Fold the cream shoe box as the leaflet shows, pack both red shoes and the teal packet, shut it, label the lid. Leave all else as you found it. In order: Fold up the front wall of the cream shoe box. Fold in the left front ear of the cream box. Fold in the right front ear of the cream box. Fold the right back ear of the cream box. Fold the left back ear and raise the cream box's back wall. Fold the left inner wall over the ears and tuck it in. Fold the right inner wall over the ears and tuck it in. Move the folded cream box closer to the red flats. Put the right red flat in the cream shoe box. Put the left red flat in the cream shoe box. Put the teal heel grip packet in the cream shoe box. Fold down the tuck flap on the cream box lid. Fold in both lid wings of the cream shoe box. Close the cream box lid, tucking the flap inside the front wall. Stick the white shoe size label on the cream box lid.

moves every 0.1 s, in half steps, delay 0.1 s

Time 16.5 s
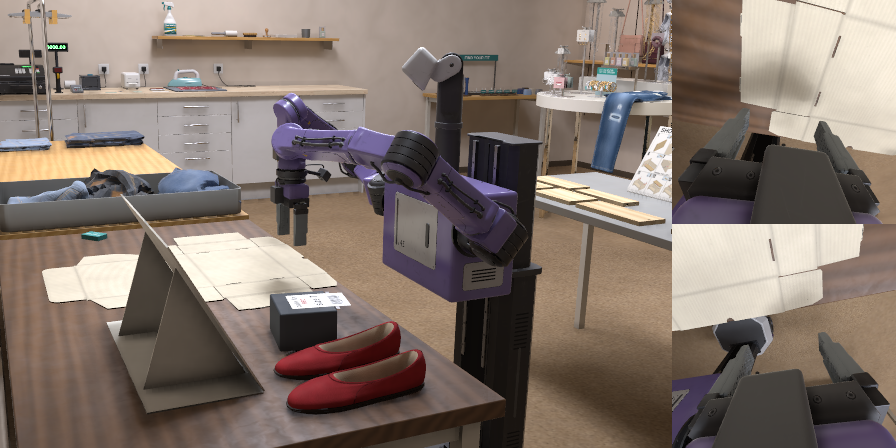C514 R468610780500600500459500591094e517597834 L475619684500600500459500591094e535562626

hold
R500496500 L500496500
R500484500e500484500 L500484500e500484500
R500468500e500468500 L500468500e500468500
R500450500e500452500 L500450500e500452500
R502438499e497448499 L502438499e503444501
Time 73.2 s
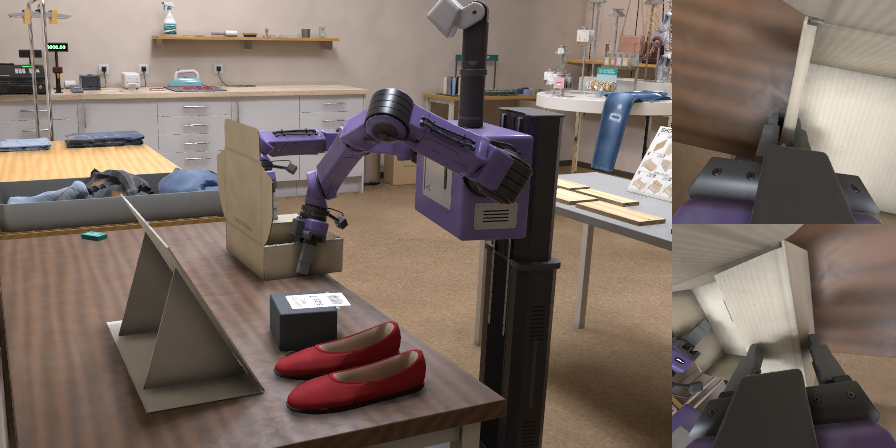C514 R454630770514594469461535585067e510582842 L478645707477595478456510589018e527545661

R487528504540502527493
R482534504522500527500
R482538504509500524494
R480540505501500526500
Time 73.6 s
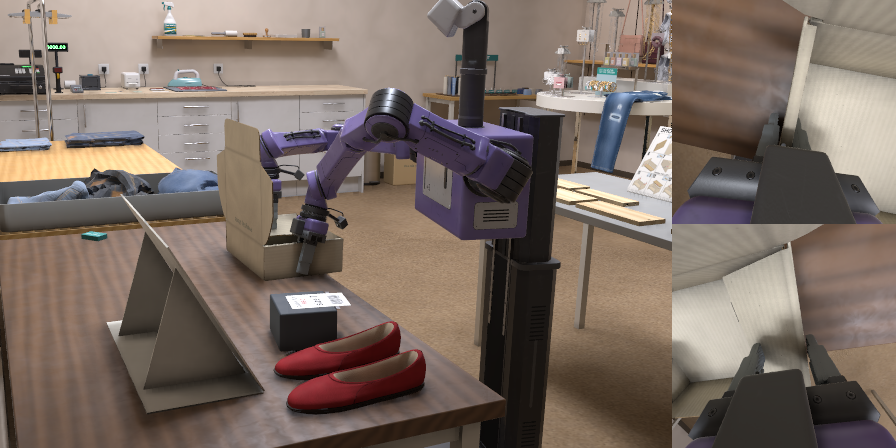C514 R453634770497600495459503591060e506581839 L478645707477595478456510589018e526545661

R479542503498500528493
R478542506497500530500
R476540505500498531482
R473530513504498527500
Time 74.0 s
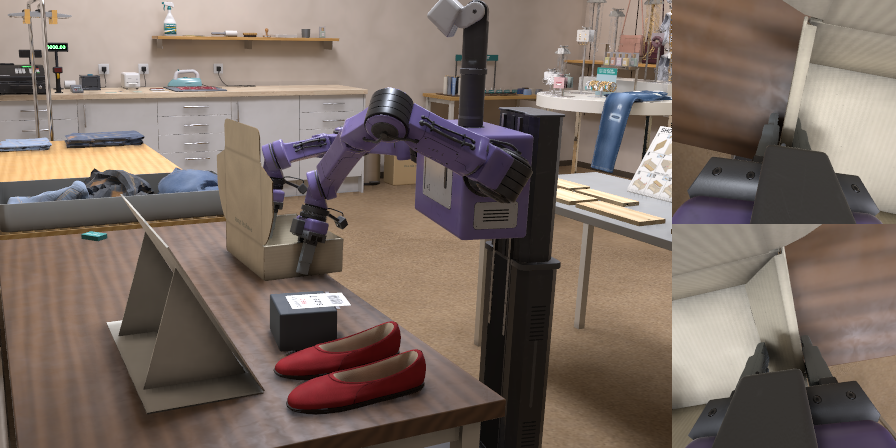C514 R450640771481598495459496591048e509583841 L478645707477595478456510589018e526545661

R479524512508498521490
R478522519511500513490
R481524520510502511490
R481528520511504508490
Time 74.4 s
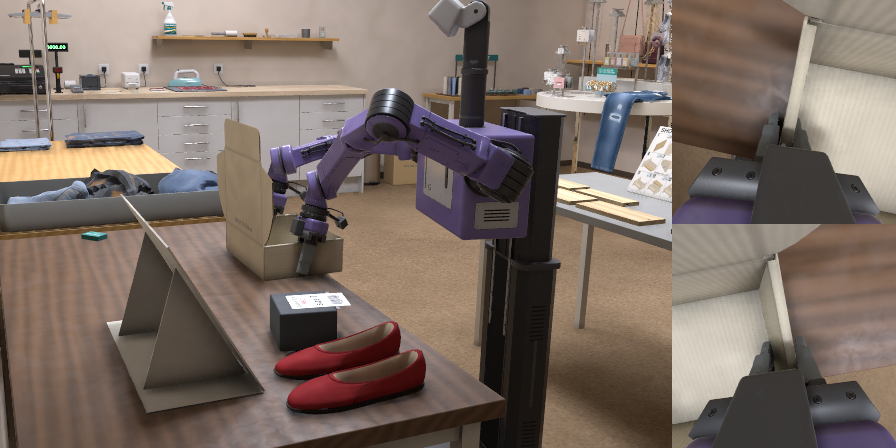C514 R448640772470595495457492590032e511584844 L479645707477595478456510589018e526545661

R482530518511504508490
R482538518511504508490
R484546517510504506490
R483556515510504506490e497524495
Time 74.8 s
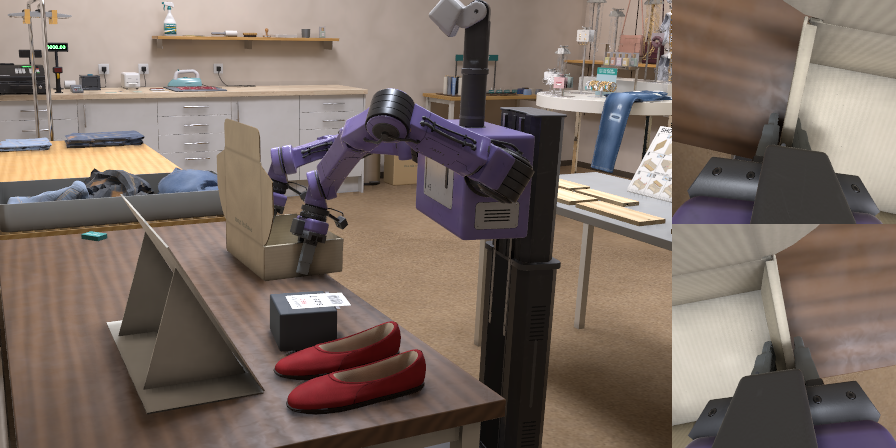C514 R447640773469595495458491590028e512584844 L479645707477595478456510589018e526545661

R485564514512504506490e497526495
R485570514512504506490e494522492
R490508503499500498500e500498500 L490506503499500498500
R493496499499500498490
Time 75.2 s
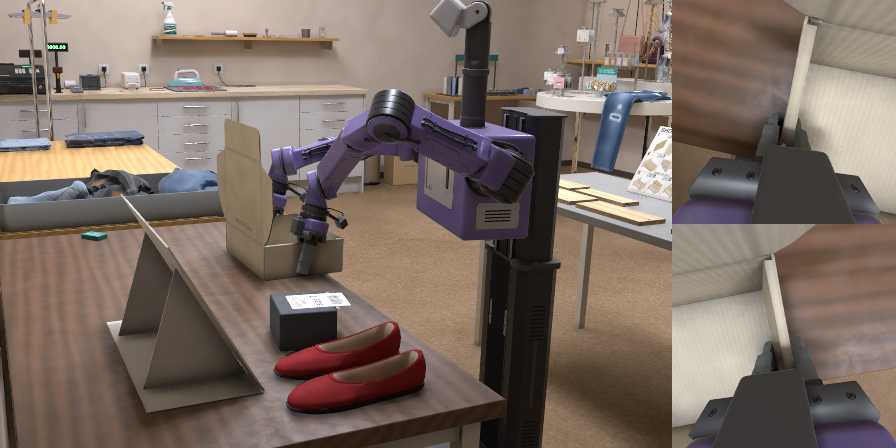C514 R447642773468595494458492590026e512585844 L479645707477595478456510589018e526546661

R494486496500500500490
hold
hold
R500502500514502506506 L502506499
